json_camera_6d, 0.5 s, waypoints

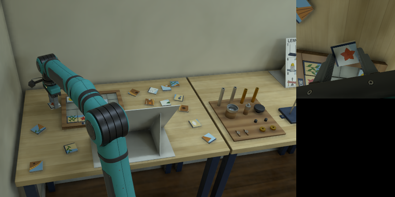R -466 22 1475, -7 79 61, -59 -52 62, 50. Base. Camera 1010, 7 -79 -61
{"arm": {"position": [-0.466, 0.022, 1.475], "rotation": [-0.807, 0.312, -0.502, -0.586, -0.524, 0.618], "gripper": 0.050}, "base": [0.000, 0.000, 0.000]}

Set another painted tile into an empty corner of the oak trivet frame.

{"arm": {"position": [-0.387, 0.001, 1.511], "rotation": [-0.151, 0.597, -0.788, -0.986, -0.149, 0.076], "gripper": 0.040}, "base": [0.000, 0.000, 0.000]}
